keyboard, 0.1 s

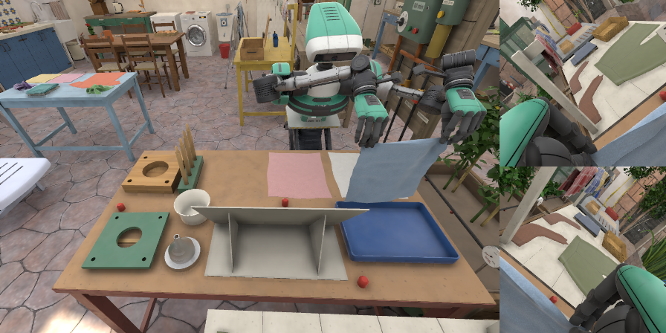R 336 391 568, -2 97 -24, 4 -24 -97, 0, tips 14 35 124, 20 48 124, 4 51 124, -13 46 122, -28 49 109. L 536 377 560, -7 97 -23, 15 23 96, 0, tips 12 -45 124, 22 -52 126, 4 -52 127, -13 -47 122, -27 -49 109. Base. Camera 696, -2 63 77, 100 3 0

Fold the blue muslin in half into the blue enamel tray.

R> d1 f5 s2 L> f4 s2
